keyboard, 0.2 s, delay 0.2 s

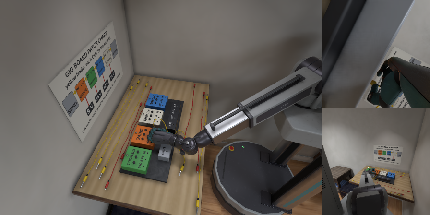R -45 812 606, -31 25 92, -95 0 -32, 9, tips 17 28 104, 18 68 105, 6 36 87, -8 31 79, -18 32 71. Base. Camera 902, -1 72 69, 100 1 0

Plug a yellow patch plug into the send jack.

> d5 r7 s11 k4 j1 x1
